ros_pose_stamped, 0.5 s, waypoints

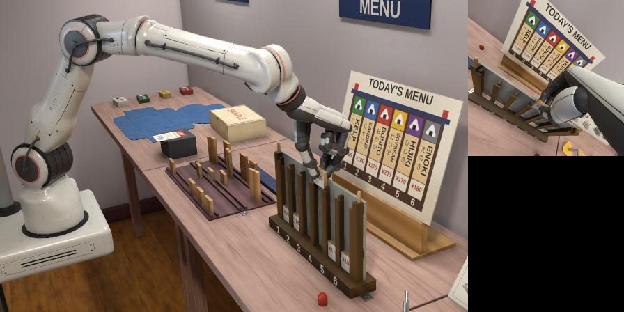R 637 -384 234, 0 -1 -100, 100 3 0, 5, tips 21 54 176, 33 80 178, 9 79 178, -14 61 79, -31 59 72. Base. Camera 25 -1405 732, 34 87 -36, 92 -39 -8
pose: {position: {x: 0.6373, y: -0.3840, z: 0.2341}, orientation: {x: 0.696, y: 0.718, z: -0.005, w: 0.001}}
gripper: {position: 0.0048}
thumb: {thumb_x: 0.0214, thumb_y: 0.0536, thumb_z: 0.1762}
index: {index_x: 0.0332, index_y: 0.0799, index_z: 0.1777}
middle: {middle_x: 0.0094, middle_y: 0.0795, middle_z: 0.1776}
ring: {ring_x: -0.0141, ring_y: 0.0609, ring_z: 0.0793}
little: {little_x: -0.0314, little_y: 0.0592, little_z: 0.0721}
base: {forward: 0.0000, left: 0.0000, turn_left: 0.000}

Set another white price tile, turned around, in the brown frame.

pose: {position: {x: 0.6372, y: -0.3839, z: 0.2329}, orientation: {x: 0.696, y: 0.718, z: -0.005, w: 0.001}}
gripper: {position: 0.0104}
thumb: {thumb_x: 0.0210, thumb_y: 0.0505, thumb_z: 0.1768}
index: {index_x: 0.0330, index_y: 0.0830, index_z: 0.1781}
middle: {middle_x: 0.0091, middle_y: 0.0818, middle_z: 0.1778}
ring: {ring_x: -0.0143, ring_y: 0.0612, ring_z: 0.0789}
little: {little_x: -0.0303, little_y: 0.0591, little_z: 0.0727}
base: {forward: 0.0000, left: -0.0001, turn_left: 0.000}
